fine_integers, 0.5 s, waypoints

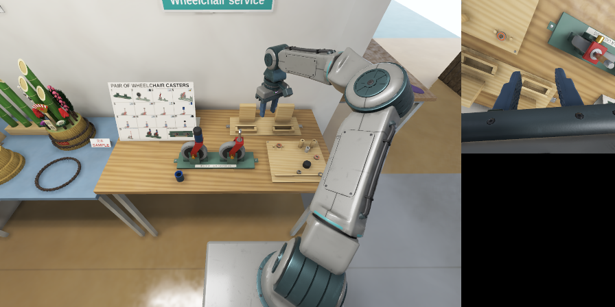R 653 -3 267, 0 1 -100, -51 86 0, 44. Base. Head 0 51. Camera 0 150 799, 63 0 -78, 0 -100 0
65329,-251,26694,-8282,30266,92,4376,0,0,0,2,8902

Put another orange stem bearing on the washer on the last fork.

69542,-10087,9297,-15367,27399,54,4454,-11,0,3,0,8902
